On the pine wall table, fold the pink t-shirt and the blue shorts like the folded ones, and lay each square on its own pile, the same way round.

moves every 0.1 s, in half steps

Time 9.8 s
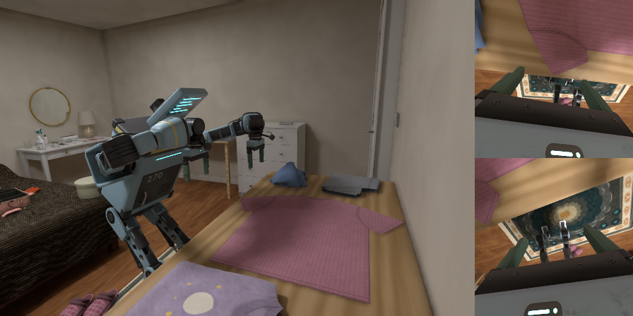C514 R453584513499600500448499415110e402542457 L519589571500600500447500415110e503549645

B508482511
B507483511
B507484510
B506485510
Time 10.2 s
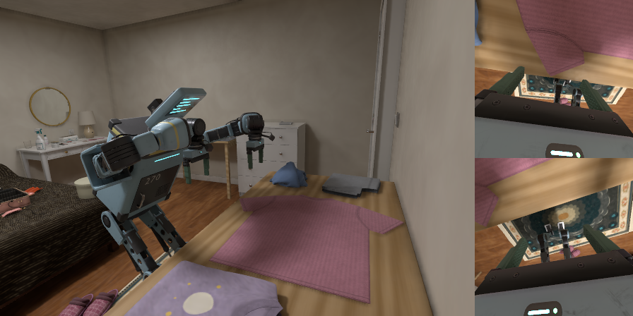C514 R454584508499600500451499413110e405542450 L518589567499600500450500413110e500549641

B506486509
B506487509
B505488508
B504489507
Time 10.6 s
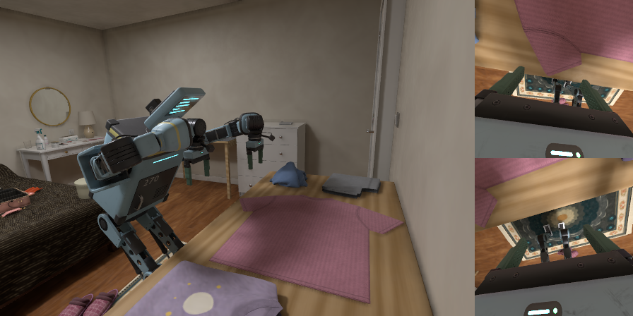C514 R456584504499600500453499412110e408542444 L518589565499600500452500412110e498549638

B504490506
B504491505
B503493505
B502494504
